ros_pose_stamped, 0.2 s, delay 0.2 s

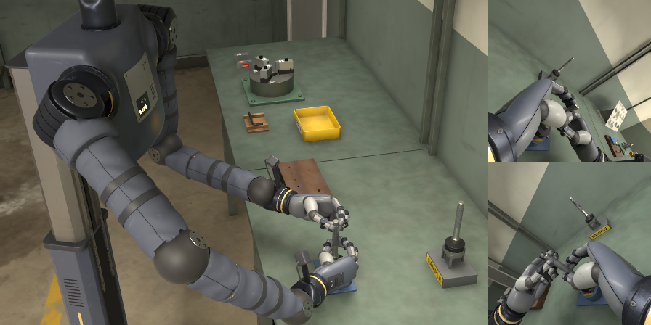R 538 -18 100, -22 97 -8, 97 22 0, 6, tips 15 37 124, 22 58 125, 9 58 125, -10 40 59, -21 40 54. L 536 -11 145, 50 -86 -4, -87 -50 0, 6, tips 16 -35 124, 24 -57 125, 10 -57 125, -10 -39 59, -21 -39 54. Base. Camera 634 -1154 1023, -21 82 -53, 97 22 -5
right_pose: {position: {x: 0.5381, y: -0.0185, z: 0.1000}, orientation: {x: -0.458, y: -0.575, z: -0.422, w: 0.530}}
right_gripper: {position: 0.0059}
right_thumb: {thumb_x: 0.0154, thumb_y: 0.0371, thumb_z: 0.1238}
right_index: {index_x: 0.0223, index_y: 0.0578, index_z: 0.1249}
right_middle: {middle_x: 0.0086, middle_y: 0.0582, middle_z: 0.1251}
right_ring: {ring_x: -0.0096, ring_y: 0.0397, ring_z: 0.0595}
right_little: {little_x: -0.0210, little_y: 0.0396, little_z: 0.0545}
left_pose: {position: {x: 0.5364, y: -0.0113, z: 0.1454}, orientation: {x: 0.624, y: -0.359, z: 0.601, w: 0.347}}
left_gripper: {position: 0.0064}
left_thumb: {thumb_x: 0.0162, thumb_y: -0.0355, thumb_z: 0.1239}
left_index: {index_x: 0.0242, index_y: -0.0568, index_z: 0.1251}
left_middle: {middle_x: 0.0097, middle_y: -0.0570, middle_z: 0.1245}
left_ring: {ring_x: -0.0095, ring_y: -0.0395, ring_z: 0.0593}
left_little: {little_x: -0.0209, little_y: -0.0390, little_z: 0.0539}
base: {forward: 0.0000, left: 0.0000, turn_left: 0.000}

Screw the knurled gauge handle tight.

right_pose: {position: {x: 0.5386, y: -0.0205, z: 0.0997}, orientation: {x: -0.483, y: -0.554, z: -0.445, w: 0.511}}
right_gripper: {position: 0.0000}
right_thumb: {thumb_x: 0.0202, thumb_y: 0.0718, thumb_z: 0.1054}
right_index: {index_x: 0.0202, index_y: 0.0413, index_z: 0.1179}
right_middle: {middle_x: 0.0046, middle_y: 0.0402, middle_z: 0.1151}
right_ring: {ring_x: -0.0096, ring_y: 0.0402, ring_z: 0.0578}
right_little: {little_x: -0.0209, little_y: 0.0402, little_z: 0.0528}
left_pose: {position: {x: 0.5366, y: -0.0111, z: 0.1464}, orientation: {x: 0.607, y: -0.387, z: 0.585, w: 0.373}}
left_gripper: {position: 0.0000}
left_thumb: {thumb_x: 0.0192, thumb_y: -0.0698, thumb_z: 0.1061}
left_index: {index_x: 0.0205, index_y: -0.0391, index_z: 0.1171}
left_middle: {middle_x: 0.0052, middle_y: -0.0414, middle_z: 0.1160}
left_ring: {ring_x: -0.0095, ring_y: -0.0405, ring_z: 0.0577}
left_little: {little_x: -0.0209, little_y: -0.0400, little_z: 0.0522}
